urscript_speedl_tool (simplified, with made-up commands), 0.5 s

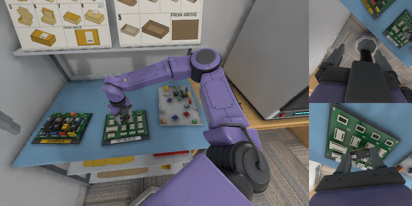R -158 503 349, 0 100 0, 73 0 69, 55. L -397 261 119, 0 100 0, 82 0 58, 94. Base. Head -35 48. Camera 570, 0 74 67, 100 0 0

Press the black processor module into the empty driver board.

right: speedl(in_tool([0.015, -0.091, 0.004, 0.00, 0.00, 0.71]), a=5)
right: rq_move(133)
left: speedl(in_tool([0.000, 0.000, 0.000, 0.00, 0.00, 0.00]), a=5)
left: rq_move(0)
set_base([0.000, 0.000, 0.000])
set_head([0.00, 0.00])
